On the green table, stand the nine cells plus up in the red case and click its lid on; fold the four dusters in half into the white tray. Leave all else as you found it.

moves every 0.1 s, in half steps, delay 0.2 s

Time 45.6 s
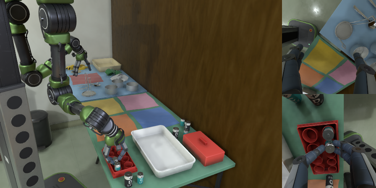C524 R477670446500600500408500460021t500481645i512519646m488519646e401615502 L398626629500600500552500585126t500575645i512426647m488426647e336617564

Ri500503500m500503500
hold
hold
Rt500499500
hold
Rt500500501
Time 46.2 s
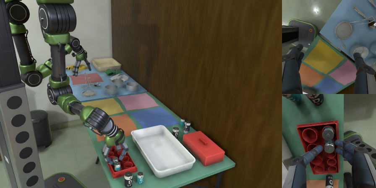C524 R477670446500600500408500460033t500474645i512524646m488524646e401615502 L398626629500600500552500585126t500575645i512426647m488426647e336617564

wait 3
R498478499t500499500i500502500m500501500
R500456500
R508432508
R517422521501498498500
R539434541500492496500
R560456563501488494500
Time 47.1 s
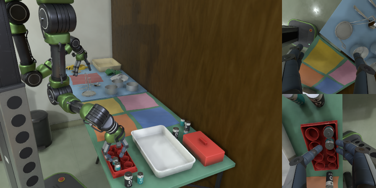C524 R478663447500600500408500460034t500474646i512525646m488525646e401615501 L398626629500600500552500585126t500575645i512426647m488426647e336617564

R576478581501484492500
R583490589502482490500
R585496594503482488500
R587496595503482488500
R587496595503482488500
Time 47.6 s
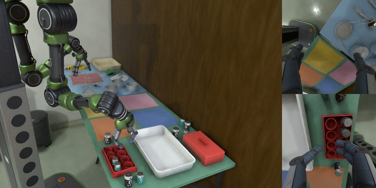C524 R489655459504600500412504453035t500474646i512526646m488525647e400615497 L398626629500600500552500585126t500575645i512426647m488426647e336617564

R587496595503482488500
R587498595503482488500
R587498595505482489500
R587496595505482489500
R587496595503482488500
